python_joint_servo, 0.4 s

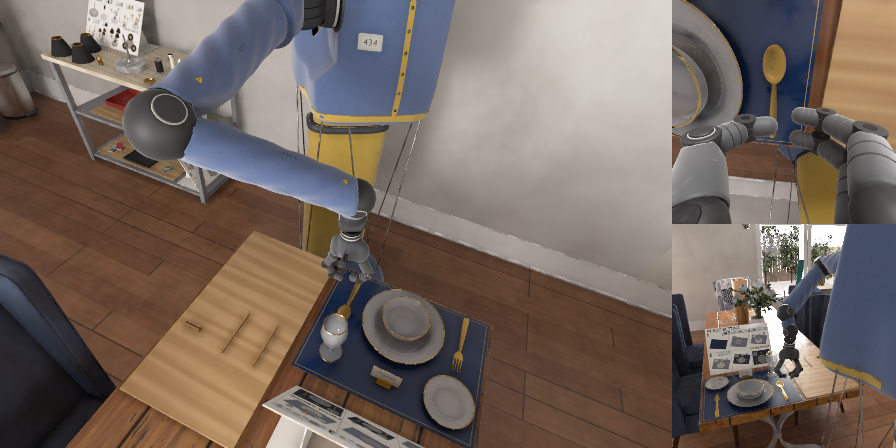R joints 82 34 -122 122 -58 -27 -64, 512 -123 854, 4 6 -100, -55 -83 -7, 15, tips 0 -19 159, 15 18 160, -15 18 160. Torso joints 889. Camera 1159 -369 1758, -68 20 -70, 18 98 10
arm.servo_j([1.428, 0.593, -2.125, 2.136, -1.010, -0.464, -1.116])
arm.gripper.move(0.015)
arm.move_thumb(0.000, -0.019, 0.159)
arm.move_index(0.015, 0.018, 0.160)
arm.move_middle(-0.015, 0.018, 0.160)
torso.move(0.889)

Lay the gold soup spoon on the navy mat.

arm.servo_j([1.541, 0.681, -2.140, 2.292, -1.102, -0.406, -1.040])
arm.move_middle(-0.015, 0.019, 0.160)
